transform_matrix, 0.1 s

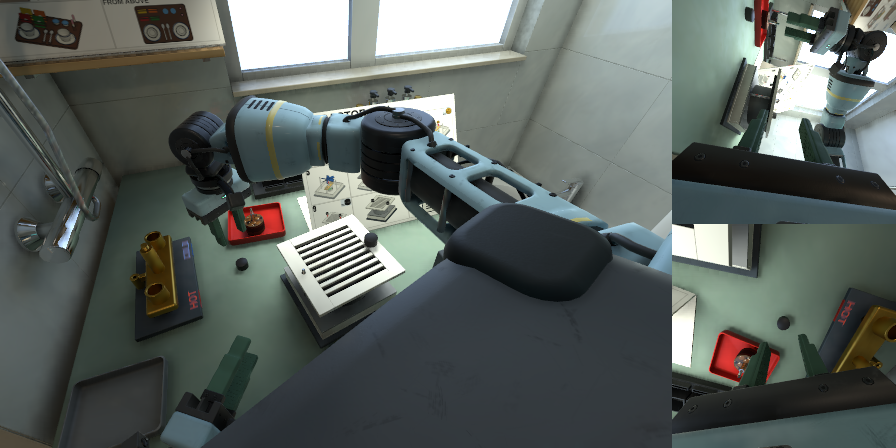R 576 -163 111, -1 0 -100, -26 96 0, 40. L 319 -68 126, 59 -81 1, -1 1 100, 45. Base. Head -39 43. Camera 93 -51 556, 57 -46 -69, -63 -78 0
right matrix: -0.964 -0.265 -0.008 0.576 -0.265 0.964 0.001 -0.163 0.008 0.003 -1.000 0.111; gripper: 0.040
left matrix: 0.811 -0.012 0.585 0.319 0.585 0.007 -0.811 -0.068 0.005 1.000 0.012 0.126; gripper: 0.045
base: 0.000 0.000 0.000
head: -0.678 0.757

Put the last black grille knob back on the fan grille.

right matrix: -0.877 -0.481 -0.001 0.579 -0.481 0.877 0.005 -0.162 -0.001 0.004 -1.000 0.072
left matrix: 0.811 -0.013 0.584 0.319 0.584 0.007 -0.811 -0.069 0.006 1.000 0.013 0.126
